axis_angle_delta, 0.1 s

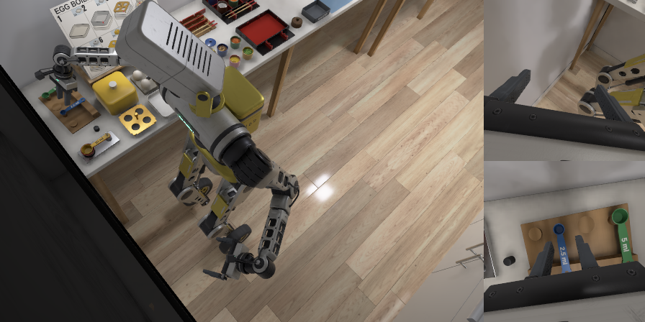R 325 -590 842, 37 6 -93, 15 -99 0, 38. L 227 287 804, 41 -71 -57, -87 -50 0, 110. Base. Camera 406 487 2070, -35 -30 -89, -77 64 9

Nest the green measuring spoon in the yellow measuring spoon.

right position: 0.1 -5.0 -0.1; rotation: -0.28 0.95 0.17 3.1
base: 0.0 0.0 0.0
